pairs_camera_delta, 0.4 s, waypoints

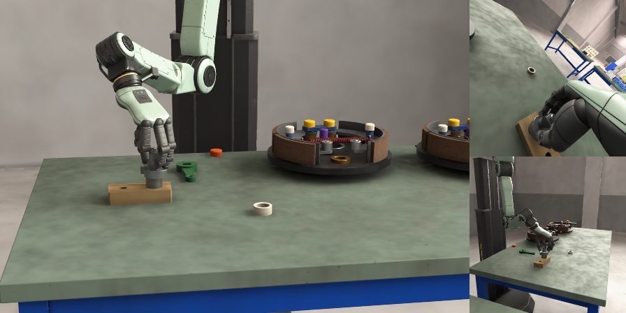R -182 6 1659, -1 97 26, 62 21 -75, 39, tips 19 27 149, 31 85 150, 8 85 150, -13 48 80. Base. Camera 1349, 0 -97 -26

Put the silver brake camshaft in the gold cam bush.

position x=+0 y=+0 z=+0 grip=-15 thumb thumb_x=+0 thumb_y=+8 thumb_z=+0 index index_x=+0 index_y=-9 index_z=+0 middle middle_x=+0 middle_y=-8 middle_z=+0 ring ring_x=+0 ring_y=+0 ring_z=+0 | base forward=+0 left=+0 turn_left=+0.0
